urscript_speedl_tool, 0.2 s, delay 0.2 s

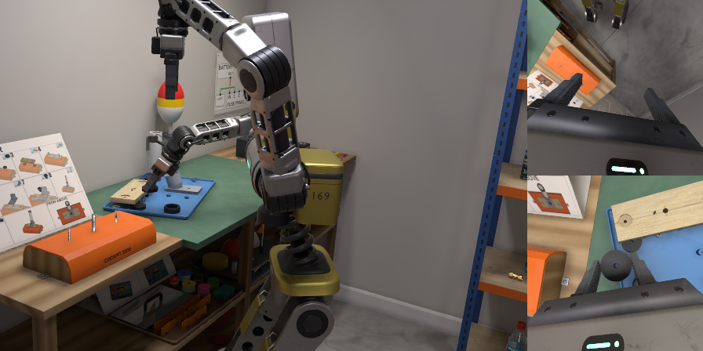R -343 586 1830, -54 84 7, 13 0 99, 53. L -192 181 1270, 0 100 0, 10 0 -100, 110. Base. Camera 696, 2 28 96, 100 -7 0

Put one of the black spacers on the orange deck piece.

speedl(in_tool([0.079, -0.220, -0.024, 0.08, 0.03, -0.17]), a=5) # right
rq_move(156) # right
speedl(in_tool([0.000, 0.000, 0.000, 0.00, 0.00, 0.00]), a=5) # left
rq_move(0) # left
set_base([0.000, 0.000, 0.00])
